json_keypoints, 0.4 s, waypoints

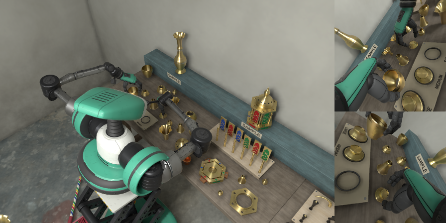R 475 194 50, 1 0 -100, 52 85 0, 48, tips 15 15 124, 23 78 125, 6 78 125, -10 40 66, -21 39 59. L 421 399 121, 3 1 -100, -82 57 -1, 61, tips 15 -7 124, 24 -84 125, 6 -84 125, -10 -42 56, -22 -41 51. Base. Camera -198 -687 1208, 43 53 -73, 73 -68 -7
{"right": {"points": [474.4, 194.8, 170.4, 457.5, 165.6, 50.3, 493.0, 223.4, 50.4], "thumb": [15.1, 15.3, 123.8], "index": [23.3, 78.3, 125.3], "middle": [6.3, 78.0, 125.5], "ring": [-9.7, 40.0, 65.5], "little": [-21.4, 39.1, 59.3]}, "left": {"points": [417.6, 397.8, 240.7, 387.5, 422.6, 120.2, 454.4, 376.4, 121.3], "thumb": [15.3, -7.4, 124.3], "index": [23.5, -83.6, 125.5], "middle": [5.8, -83.9, 125.1], "ring": [-10.4, -42.1, 56.3], "little": [-21.9, -41.3, 50.9]}, "base": [0.0, 0.0, 0.000]}

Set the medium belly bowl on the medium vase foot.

{"right": {"points": [474.2, 194.6, 170.6, 457.4, 165.5, 50.6, 492.9, 223.2, 50.7], "thumb": [15.2, 14.8, 123.8], "index": [23.2, 78.4, 125.0], "middle": [6.2, 77.8, 124.6], "ring": [-9.7, 40.1, 65.7], "little": [-21.2, 39.1, 59.3]}, "left": {"points": [375.1, 338.7, 243.5, 357.0, 365.0, 123.1, 401.4, 315.1, 124.1], "thumb": [16.1, -21.0, 123.5], "index": [22.8, -76.3, 125.1], "middle": [5.9, -76.5, 124.0], "ring": [-10.6, -42.3, 56.0], "little": [-21.5, -41.3, 50.8]}, "base": [-0.1, 0.0, 0.000]}
